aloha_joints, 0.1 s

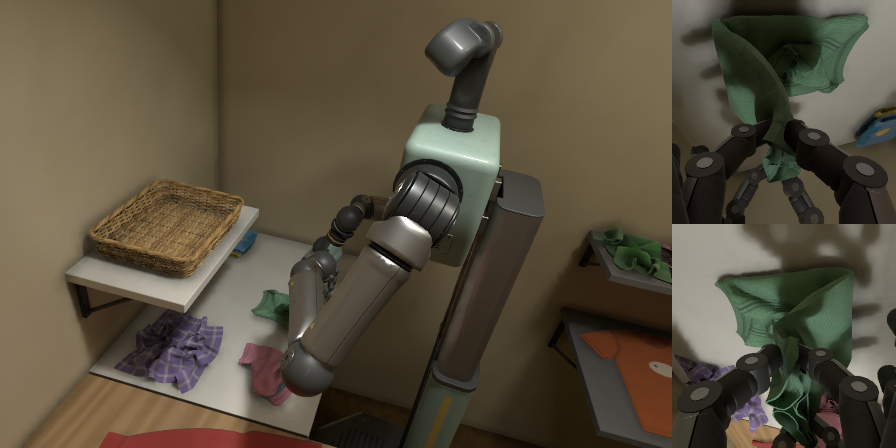R joints -16 25 -20 126 -49 -71 -97, 359 -117 936, 36 18 -92, -93 6 -35, 0, tips 0 -9 145, 23 77 145, 0 8 148, -23 78 145. L joints 21 35 -69 119 -33 -56 -67, 352 -26 939, 32 -42 -85, 94 7 32, 0, tips 0 8 146, 23 -89 140, 0 -10 148, -23 -85 142. Torso joints 933. Base. Camera 49 944 1833, 20 -82 -53, -94 -31 13
[0.362, 0.609, -1.210, 2.077, -0.580, -0.978, -1.177, 0.00, 0.000, 0.008, 0.146, 0.023, -0.089, 0.140, 0.000, -0.010, 0.148, -0.023, -0.085, 0.142, -0.273, 0.428, -0.357, 2.194, -0.861, -1.236, -1.690, 0.00, 0.000, -0.009, 0.145, 0.023, 0.077, 0.145, 0.000, 0.008, 0.148, -0.023, 0.078, 0.145, 0.933, 0.000, 0.000, 0.000]

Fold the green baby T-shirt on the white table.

[0.395, 0.579, -1.151, 2.011, -0.711, -0.916, -1.097, 0.00, 0.000, -0.023, 0.125, 0.023, -0.089, 0.140, 0.000, 0.035, 0.115, -0.023, -0.085, 0.143, -0.207, 0.388, -0.367, 2.134, -0.890, -1.287, -1.698, 0.00, 0.000, 0.021, 0.127, 0.023, 0.078, 0.145, 0.000, -0.037, 0.115, -0.023, 0.079, 0.144, 0.933, 0.000, 0.000, 0.000]
